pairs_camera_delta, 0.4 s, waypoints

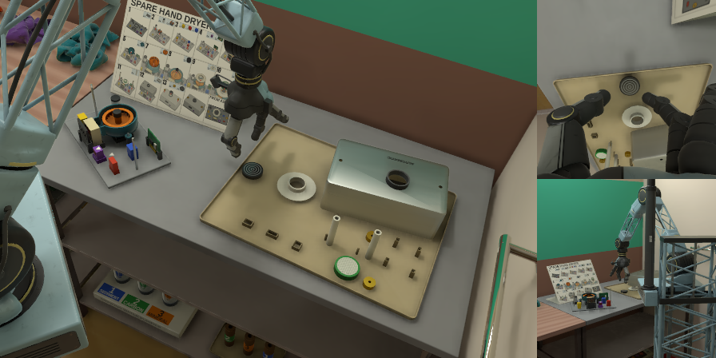R -55 -94 1280, -6 70 71, 59 -55 59, 54, tips 0 -40 176, 30 125 157, 0 38 178, -30 122 159. Base. Camera 1823, 9 -69 -72

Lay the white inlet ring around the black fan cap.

position x=+130 y=+68 z=+4 rotation rx=+2.5 ry=-21.1 rz=-19.3 grip=+1 thumb thumb_x=+0 thumb_y=+0 thumb_z=+0 index index_x=+0 index_y=+0 index_z=+0 middle middle_x=+0 middle_y=+0 middle_z=+0 ring ring_x=+0 ring_y=+3 ring_z=-3 | base forward=+0 left=+0 turn_left=+0.0
